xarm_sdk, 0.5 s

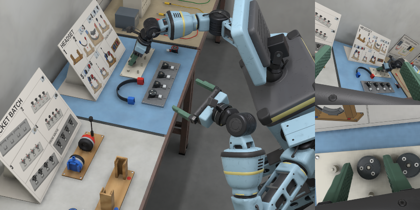R 638 -556 33, 43 -9 -90, -20 -98 0, 49. L 479 149 393, 67 -74 -7, -67 -64 36, 110. Base. Camera 684 1286 1350, -7 -75 -66, -100 7 3
right.set_servo_cartesian([637.9, -555.9, 33.5, 179.9, -26.2, -11.3])
right.set_gripper_position(379)
left.set_servo_cartesian([478.8, 148.9, 392.9, 100.8, -68.3, 31.9])
left.set_gripper_position(850)
base.move(0.0, 0.0, 0.0)

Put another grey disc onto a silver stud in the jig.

right.set_servo_cartesian([639.6, -556.7, 30.4, 179.9, -26.3, -11.3])
right.set_gripper_position(70)
left.set_servo_cartesian([478.7, 148.9, 392.9, 100.8, -68.3, 31.9])
base.move(-0.1, -0.1, 0.0)
